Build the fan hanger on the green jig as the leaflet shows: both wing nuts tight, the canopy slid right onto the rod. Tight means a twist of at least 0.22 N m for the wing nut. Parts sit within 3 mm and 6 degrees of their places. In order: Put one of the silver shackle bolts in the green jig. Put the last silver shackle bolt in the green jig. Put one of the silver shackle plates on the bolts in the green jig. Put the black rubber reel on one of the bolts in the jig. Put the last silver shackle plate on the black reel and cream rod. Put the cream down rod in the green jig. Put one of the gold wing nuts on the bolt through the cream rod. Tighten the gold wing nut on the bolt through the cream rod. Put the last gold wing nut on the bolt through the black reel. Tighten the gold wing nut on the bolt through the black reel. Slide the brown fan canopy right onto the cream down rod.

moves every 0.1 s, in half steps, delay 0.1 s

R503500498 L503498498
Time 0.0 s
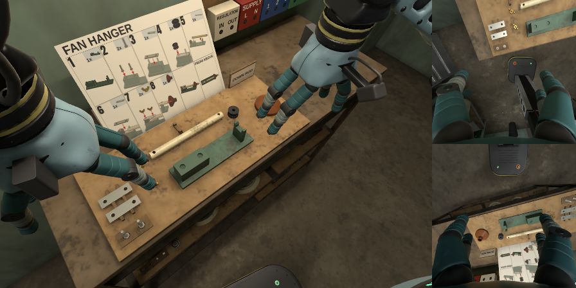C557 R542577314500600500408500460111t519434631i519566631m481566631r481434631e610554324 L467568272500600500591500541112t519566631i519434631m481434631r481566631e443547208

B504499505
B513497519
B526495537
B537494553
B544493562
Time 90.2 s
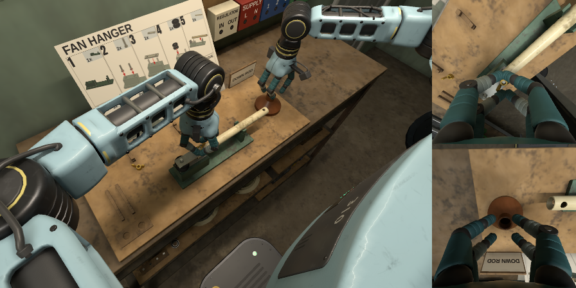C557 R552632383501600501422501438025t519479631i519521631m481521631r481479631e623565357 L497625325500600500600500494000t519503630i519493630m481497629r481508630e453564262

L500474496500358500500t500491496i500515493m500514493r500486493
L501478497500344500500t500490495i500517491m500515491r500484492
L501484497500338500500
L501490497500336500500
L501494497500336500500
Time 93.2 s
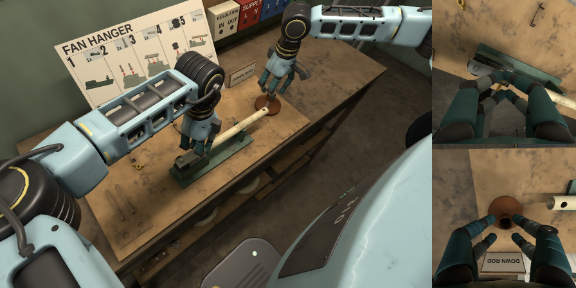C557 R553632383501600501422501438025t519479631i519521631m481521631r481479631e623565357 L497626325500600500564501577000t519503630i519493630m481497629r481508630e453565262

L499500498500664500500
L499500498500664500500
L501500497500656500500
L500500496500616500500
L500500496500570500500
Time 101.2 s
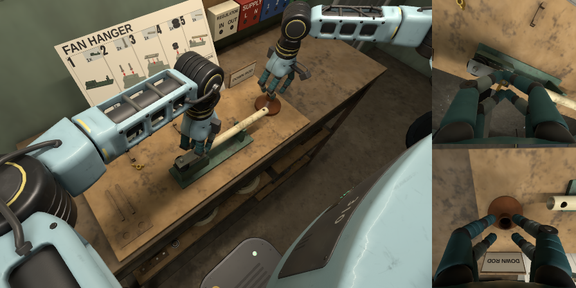C557 R552632383501600501422501438025t519479631i519521631m481521631r481479631e623565357 L497627325500600500564500577000t519503629i519493630m481497630r481508630e453563263

L499500498500664500500
L499500498500664500500
L498500497500658500500
L500500496502618499500
hold
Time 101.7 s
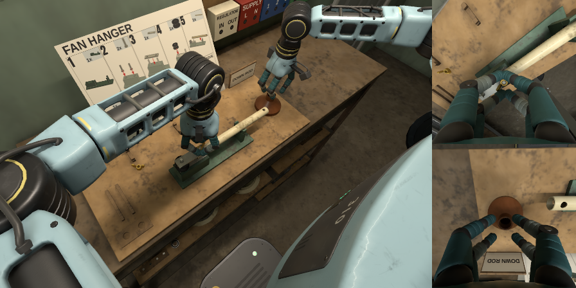C557 R553632383501600501422501438025t519479631i519521631m481521631r481479631e623565357 L497627325499600500599500484000t519503629i519493630m481497630r481508630e453562263

hold
Lt499491496i500515493m500513493r500486493
Lt499495498i500509496m500508496r500492496
Lt500496499i500507497m500506497r500494497
L499498498500492500500e502490503
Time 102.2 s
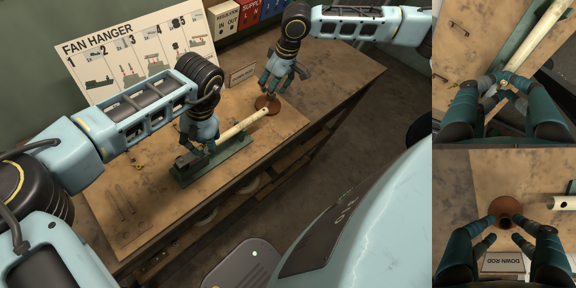C557 R553632383501600501422501438025t519479631i519521631m481521631r481479631e623565357 L497627325500600500596500471000t519504630i519492630m481497630r481509630e453562262

L499492498500452500500e501492502
L499482498500406500500e502490503
L501476497500368500500i500509497m500507497r500492497
L501474497500348500500t500494497i500511495m500509496r500490496
L500478496500340500500t500492496i500513494m500511495r500488495
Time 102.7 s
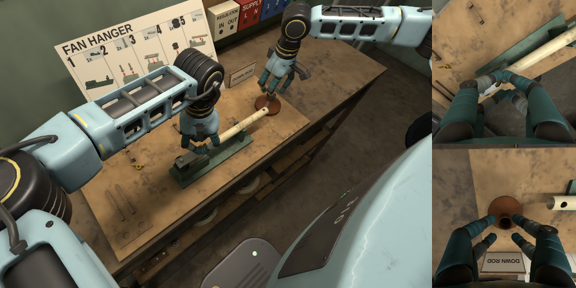C557 R552632383501600501422501438025t519479631i519521631m481521631r481479631e623565357 L497624325500600500596500528000t519504630i519492631m481497630r481509630e453560263

L500482496500338500500t500491496i500515493m500513494r500486494
L500488496500336500500t500490495i500516492m500515492r500484493
L501494497500336500500t500489494i500518490m500517490r500483491
L501498497500336500500r500483491
L501500497500336500500
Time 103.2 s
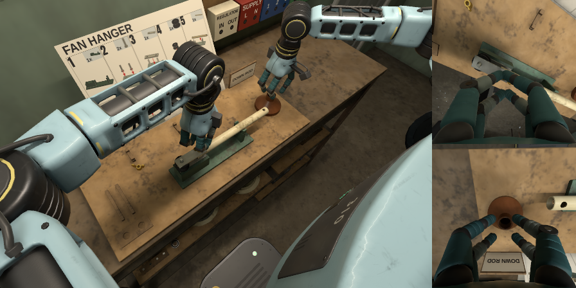C557 R552632383501600501422501438025t519479631i519521631m481521631r481479631e623565357 L497622325500600500521500598000t519503630i519493630m481497630r481508630e453560262

L499500498500336500500r500483491
L498498497500336500500
L498498497500336500500e500498500
L500500496500336500500
L501504497500336500500
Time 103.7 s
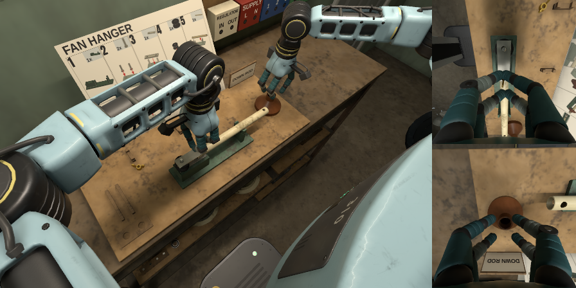C557 R552632383501600501422501438025t519479631i519521631m481521631r481479631e623565357 L497622325500600500423500564000t519503630i519493630m481497630r481508630e453561262

L501508497500336500500
L501514497500336500500
L499520498500352500500
L499522498500432500500
L500522496502526499500
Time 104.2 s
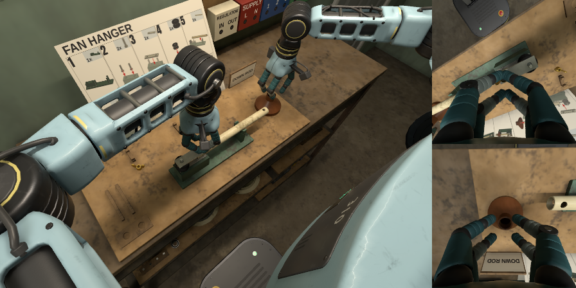C557 R553632383501600501422501438025t519479631i519521631m481521631r481479631e623565357 L497625325500600500404500472000t519503630i519493630m481497630r481508630e453562263

L500516496502602499500
L500510496502642499500
L499504498500658500500
L499500498500664500500
L501500497500666500500m500516491
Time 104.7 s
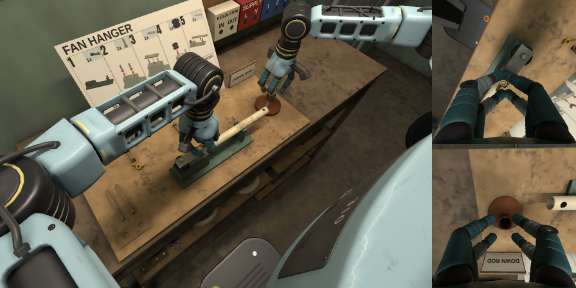C557 R552632383501600501422501438025t519479631i519521631m481521631r481479631e623565357 L497627325500600500414500551000t519503630i519493630m481497630r481508630e453563262

L501500497500666500500
L500500496500666500500
L500500496500666500500
L500500496500666500500
L500500496500666500500
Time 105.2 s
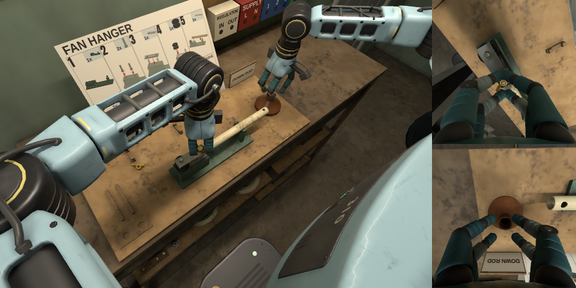C557 R553632383501600501422501438025t519479631i519521631m481521631r481479631e623565357 L497627325500600499506501600000t519503630i519493630m481498630r481508630e453562263

L500500496502666499500
L500500496502666499500
L498500497502666499500e502490503
L498500497500658500500
L498500497500618500500
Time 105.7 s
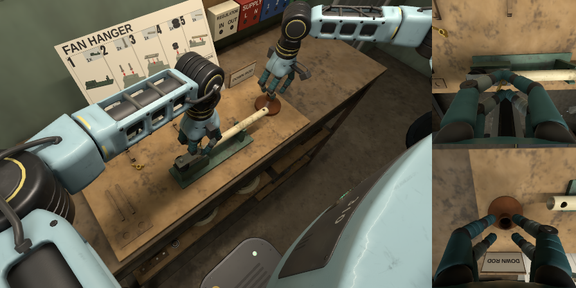C557 R553632383501600501422501438025t519479631i519521631m481521631r481479631e623565357 L497627325500600500591500541000t519503630i519493630m481498630r481509630e453561263

L498500497500572500500
hold
hold
hold
hold
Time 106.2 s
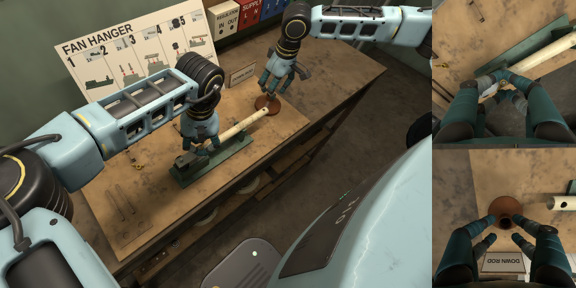C557 R553632383501600501422501438025t519479631i519521631m481521631r481479631e623565357 L497627325500600499599500511000t520503630i519492630m481499629r481509630e453560263

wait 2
L498500497500520500500
L498500497500542500500
L498500497500560500500
L498500497502568499500
L498500497502572499500
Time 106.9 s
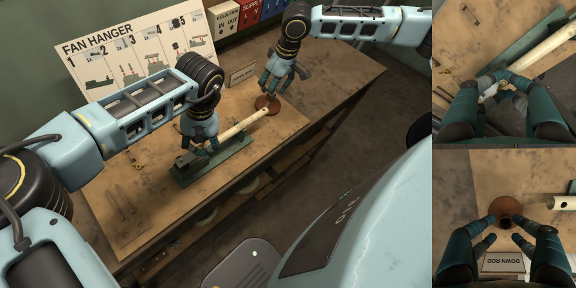C557 R553632383501600501422501438025t519479631i519521631m481521631r481479631e623565357 L497627325500600499600500491000t520503630i519492631m481499629r481509631e453560263

L499500498502568499500
L499500498500552500500
hold
Lt498490495
hold
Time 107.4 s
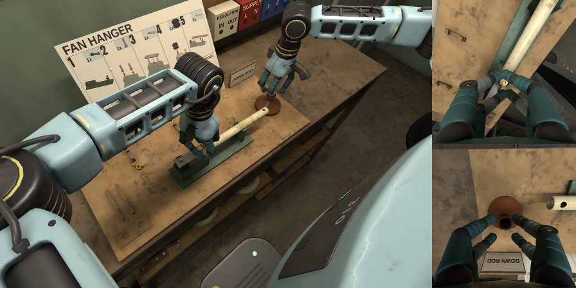C557 R553632383501600501422501438025t519479631i519521631m481521631r481479631e623565357 L497627325500600500591500458000t520502629i519492631m481499629r481510631e453560263

hold
hold
L501500497500488500500
L501500497500470500500
L501500497500458500500
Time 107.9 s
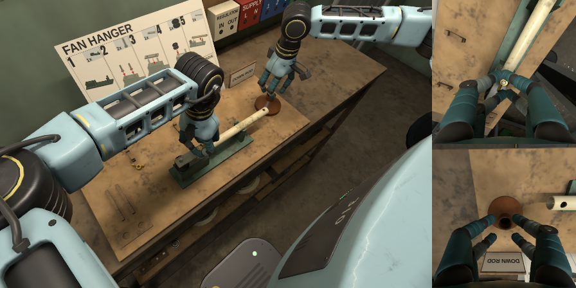C557 R553632383501600501422501438025t519479631i519521631m481521631r481479631e623565357 L497627325500600500593500462000t520502630i519492631m481499629r481509631e453560263

L500498496500454500500
L500490496500464500500
L497478495
L492466495500484500500
L483460496500482500500t500490495i500518491
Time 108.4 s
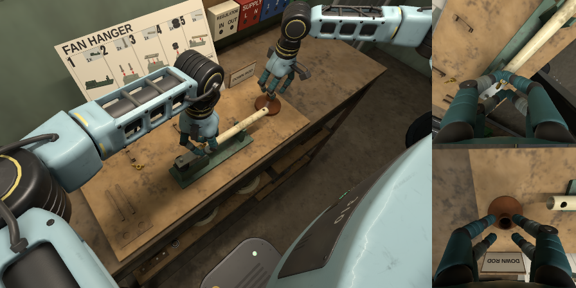C557 R552632383501600501422501438025t519479631i519521631m481521631r481479631e623565357 L497624325500600500599500483000t519502630i519492630m481498630r481509630e453560263

L464472494500458500500t500496497i500512494m500508495r500488494
L442490493500432500500t500507500i500500499m500494500r500500499
L421510490500406500500t500514501i500491500m500485501r500508500
L407522486500388500500t500513501i500490501m500486501r500509501
L403534487500380500500i500491501r500508501
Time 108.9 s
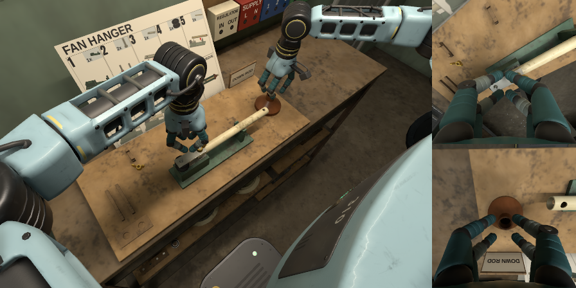C557 R552632383501600501422501438025t519479631i519521631m481521631r481479631e623565357 L486623323501600500596500527011t519514631i519487630m481487630r481514630e449559257

L405542486501376502500
L410554487501376502500
L419562486500376500500
L428568490500382500500e490524480
L440568490500392500500e494524487
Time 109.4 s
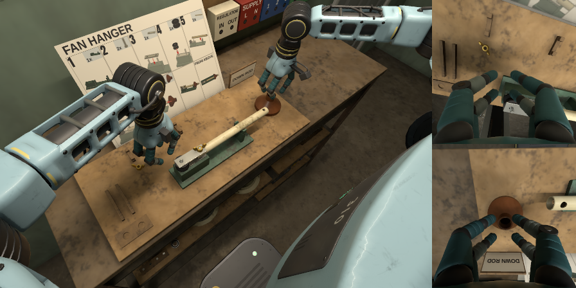C557 R552632383501600501422501438025t519479631i519521631m481521631r481479631e624565357 L469633321501600500546500589019t519518631i519482631m481482631r481518631e445564250

L453556492501414502500e498522492
L468542494501438502500
L482524494501464502500
L491512496
hold
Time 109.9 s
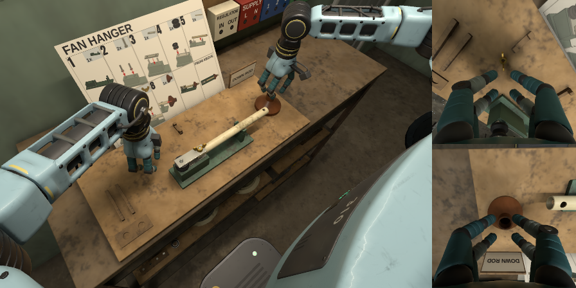C557 R552632383501600501422501438025t519479631i519521631m481521631r481479631e624565357 L463641320500600500506500600019t519518631i519482631m481482631r481518631e444567248

L498502497500498500500
L501500497
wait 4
L501510497500496500500
L501520497500494500500
L501530497
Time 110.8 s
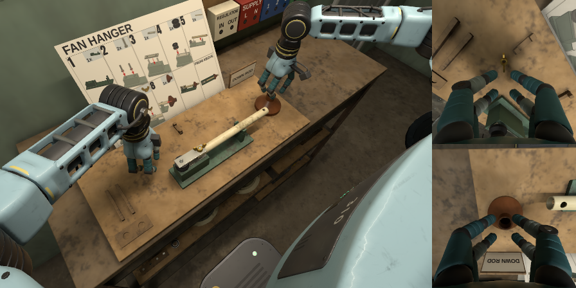C557 R552632383501600501422501438025t519479631i519521631m481521631r481479631e624565357 L463642320500600500504500600019t519518631i519482631m481482631r481518631e444567248

L501532497
L499524498501498502500
hold
hold
L501500497500500500500
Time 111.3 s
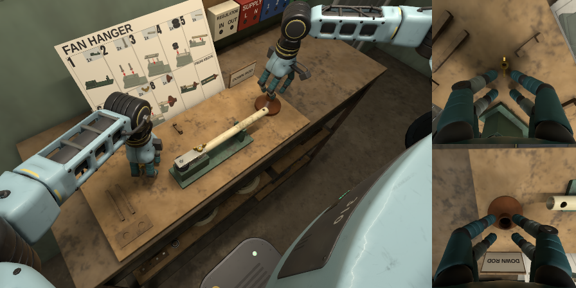C557 R552632383501600501422501438025t519479631i519521631m481521631r481479631e624565357 L463647320500600500502500600019t519518631i519482631m481482631r481518631e445569249

hold
Lt500496500i500505500m500504500r500496500
hold
Lt500496500m500504500r500496500
Lt500496500i500505500m500504500r500495500
Lt500496500i500505500m500504500
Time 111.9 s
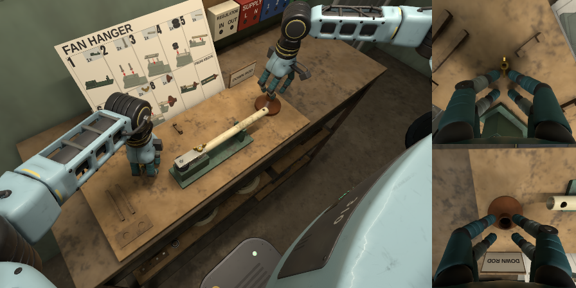C557 R552632383501600501422501438025t519479631i519521631m481521631r481479631e624565357 L463647320500600500502500600010t519513631i519487631m481487631r481513631e445569249

Lt500496500i500505500m500504500r500496500
Lt500496500i500505500m500504500r500495500
Lt500496500i500505500m500504500
Lt500495500i500502500m500504500r500495500
Lt500501500i500500499m500504500r500496500
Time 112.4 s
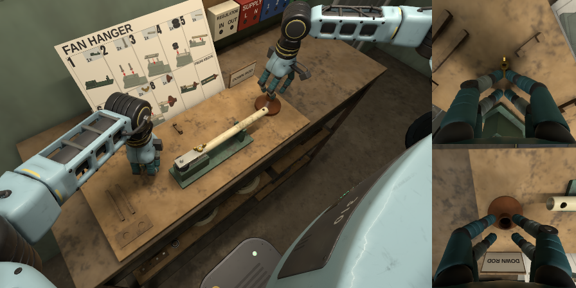C557 R552632383501600501422501438025t519479631i519521631m481521631r481479631e624565357 L463647320500600500502500600000t519508631i519492632m481492631r481507631e445569249

Lt500497499i500506498m500503499r500497499
Lt500493496i500514494m500510495r500490495
Lt500488494i500520490m500516491r500484490
Lt500487493i500520489m500517490r500483490
hold
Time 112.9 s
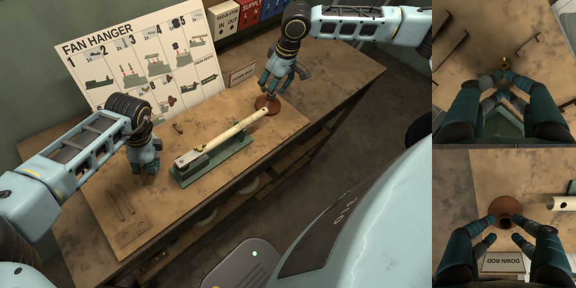C557 R552632383501600501422501438025t519479631i519521631m481521631r481479631e624565357 L463647320500600500502500600000t519507630i519493631m481494630r481505630e445569249

Lt500488494
hold
L501494497
L501482497
L503470498500486500500
L507458500500462500500
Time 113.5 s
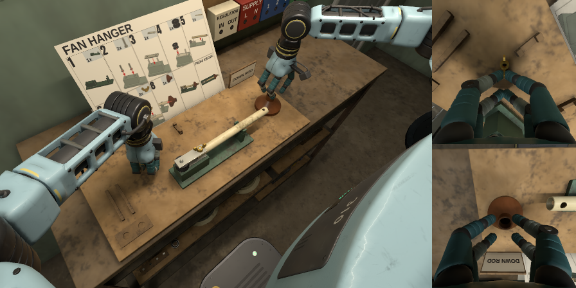C557 R552632383501600501422501438025t519479631i519521631m481521631r481479631e624565357 L463645320500600500501500600000t519507630i519493631m481494630r481505630e445569249

L514454503500432500500
L520454506500404500500
L526458508500386500500
L528460507500376500500
L528460507500370500500
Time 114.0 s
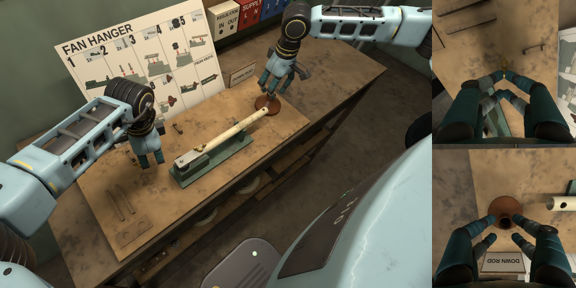C557 R552632383501600501422501438025t519479631i519521631m481521631r481479631e624565357 L467637322500600500445500584000t519507630i519493631m481494630r481505630e445566250

L528460507500370500500
L529460506500368500500e508484516
L529460506500368500500
L528460507500368500500
L529462508499370498500
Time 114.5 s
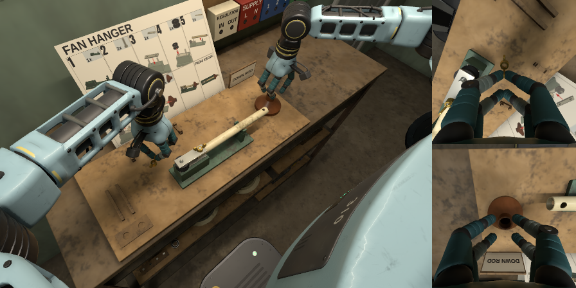C557 R552632383501600501422501438025t519479631i519521631m481521631r481479631e624565357 L472629324500600500401500512000t519507630i519493631m481494630r481505630e446563252

L528466507499378498500
L528472507500388500500
L524478504500406500500
L519484505500428500500
L513490502502452499500
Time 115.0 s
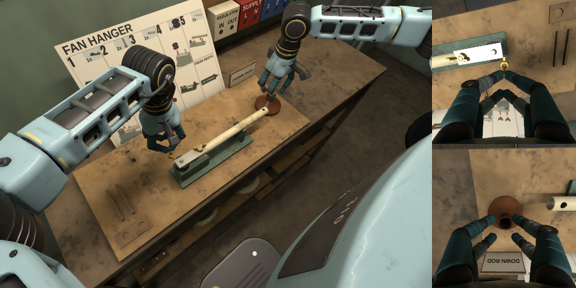C557 R553632383501600501422501438025t519479631i519521631m481521631r481479631e624565357 L477624326500600500417500445000t519507630i519493631m481494630r481505630e448562255

L507494500
hold
hold
hold
hold
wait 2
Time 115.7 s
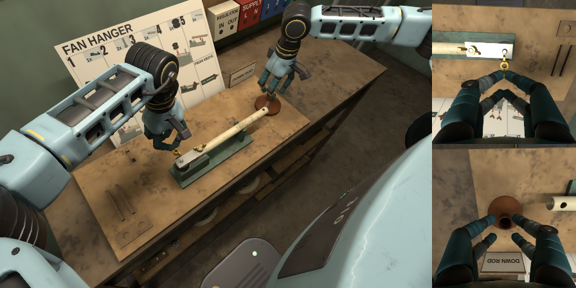C557 R552632383501600501422501438025t519479631i519521631m481521631r481479631e624565357 L478623326500600500424500436000t519507630i519493631m481494630r481505630e448562256

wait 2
L505500490
L512502481500498500500
L515502474
L517504473
L514506480
L509508488
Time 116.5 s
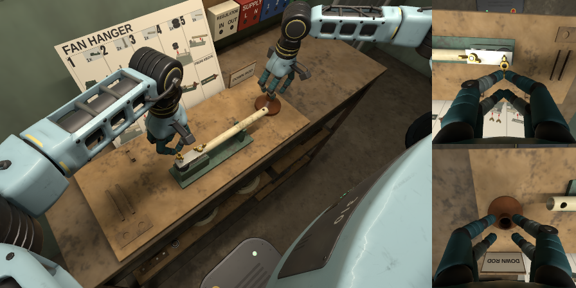C557 R553632383501600501422501438025t519479631i519521631m481521631r481479631e624565357 L480624323500600500424500435000t519507630i519493631m481494630r481505630e447562254

L503510493
L500510496
hold
hold
hold
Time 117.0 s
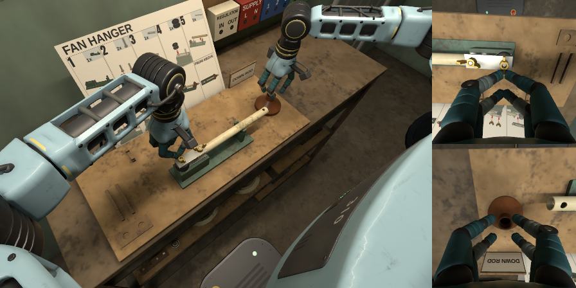C557 R552632383501600501422501438025t519479631i519521631m481521631r481479631e624565357 L481626322500600500424500435000t519507630i519493631m481494630r481505630e447563254

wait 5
Lt500494498i500511495m500509496r500491496
L500500496t500500499i500501500m500501500r500501500
L504498491t500502500i500498500m500498500r500502500
L509496485t500504500i500496500m500496500r500504500
L518496472t500504500i500496500m500496500
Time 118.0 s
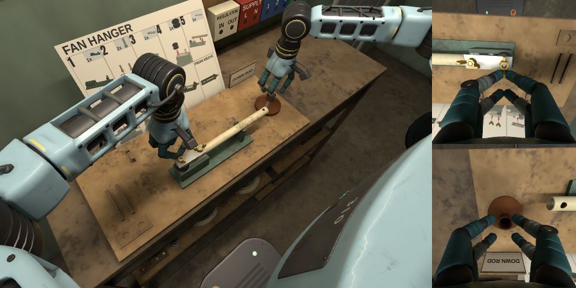C557 R552632383501600501422501438025t519479631i519521631m481521631r481479631e624565357 L481626322500600500424500435003t519510631i519491631m481492630r481508630e447563253

L526496465r500503500
L526498463t500501500m500498500
L522500470500504500500
L514502480500518500500i500498499r500502500
L507500489500538500500m500498500r500502500
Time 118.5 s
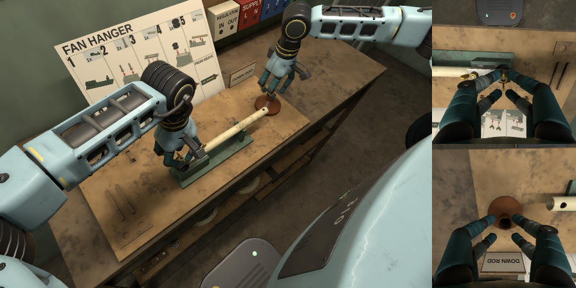C557 R553632383501600501422501438025t519479631i519521631m481521631r481479631e624565357 L486625316500600500423500437008t519512631i519488631m481489630r481511631e445563251

L503500493500576500500t500501500r500502500e502494503
L502500496500612500500i500499500
L501500497500640500500
L501500497500654500500r500501500
L500500496500660500500i500501500
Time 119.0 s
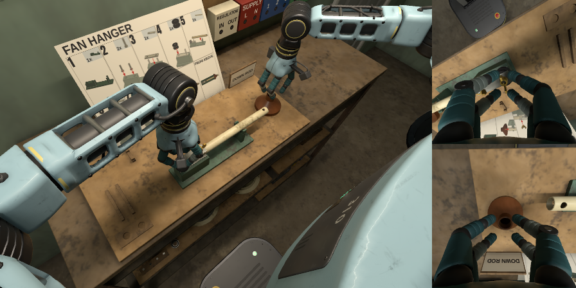C557 R553632383501600501422501438025t519479631i519521631m481521631r481479631e623565357 L486626316500600500400500501012t519513631i519485631m481487630r481514631e445562251

L500500496500660500500i500502500
L500500496500660500500
L501500497500660500500r500498500
L499500498501662502500i500503499
L499500498501662502500r500497500e502492503
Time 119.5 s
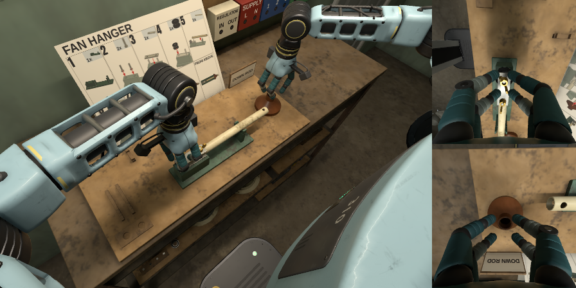C557 R552632383501600501422501438025t519479631i519521631m481521631r481479631e623565357 L486626316500600500452500588012t519513631i519485632m481487630r481515631e445562252

L499498498501662502500i500504499
L501498497500662500500r500496500
L500498496500662500500r500496499
L500500496500662500500
L500500496500662500500
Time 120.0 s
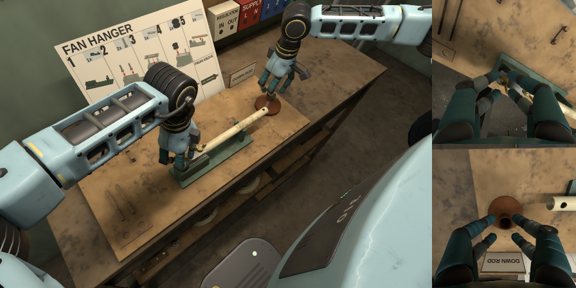C557 R552632383501600501422501438025t519479631i519521631m481521631r481479631e623564357 L486626316500600500554500584011t519513631i519486631m481487630r481514632e446560252

L500500496500660500500
L498498497500660500500i500503499r500496499
L499498498500662500500r500496498
L499500498500662500500
L501500497499662498500r500495498
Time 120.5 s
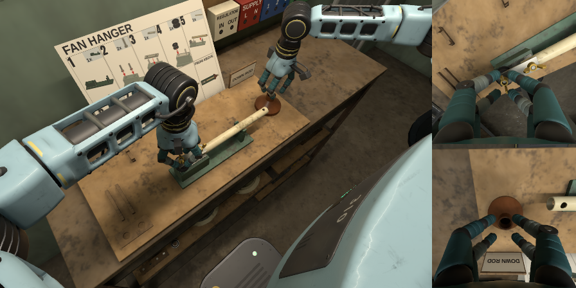C557 R553632383501600501422501438025t519479631i519521631m481521631r481479631e623564357 L486626316499600500600501494010t519513631i519487631m481487630r481514631e446560252

L500500496499662498500i500503498
L500498496499662498500
L500498496502660499500
L501498497502660499500
L499498498500660500500
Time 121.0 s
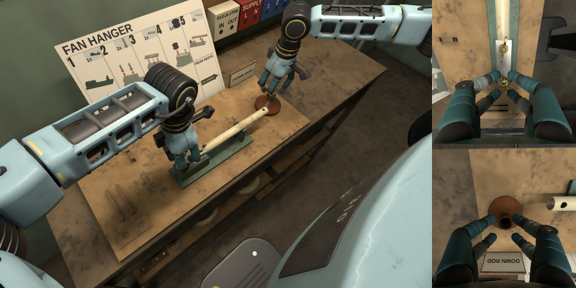C557 R552632383501600501422501438025t519479631i519521631m481521631r481479631e623564357 L486626316500600500543500410010t519513631i519487631m481487630r481513631e445559252

L499498498500654500500
L499498498500614500500i500502499
L501498497500568500500i500502500
hold
L501498497500512500500
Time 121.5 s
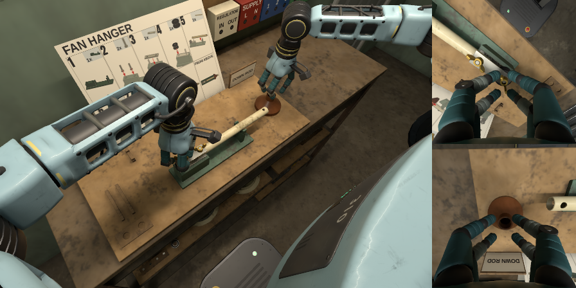C557 R553632383501600501422501438025t519479631i519521631m481521631r481479631e623564357 L486626316500600500475500403011t519513631i519487631m481487630r481513631e446559252

Lr500497499
hold
hold
L500488496500484500500r500498498
L500478496500462500500t500496501i500501500m500504501r500499500
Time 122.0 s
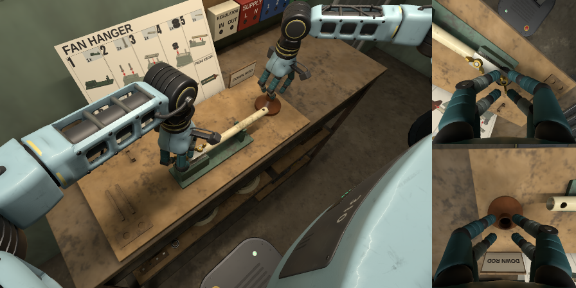C557 R552632383501600501422501438025t519479631i519521631m481521631r481479631e623564357 L486626316500600500474500403010t519513631i519487631m481487630r481513631e446559252

L500472496500420500500r500499500
L501474497500382500500t500496500i500499500r500502501
L499480498500356500500t500494500i500499500m500505500
L499486498500342500500t500498500i500501500m500502500r500499500
L499490498500336500500t500496498i500507498m500507497r500493498
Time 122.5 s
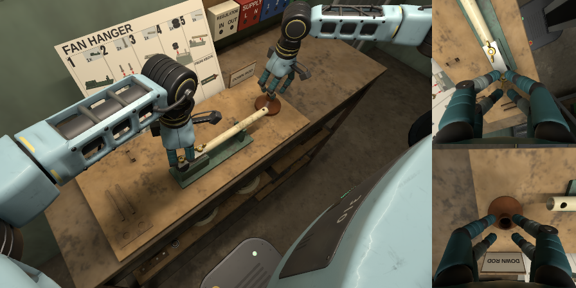C557 R553632383501600501422501438025t519479631i519521631m481521631r481479631e623564357 L486621316500600500544500410004t519507631i519487631m481493631r481513631e445558252

L501496497500334500500t500492496i500515495m500513494r500485495
L500498496500334500500t500488494i500520491m500518490r500480491e501500502
L500498496500334500500m500516491
L500498496500334500500i500516492m500516491
L501498497501334502500
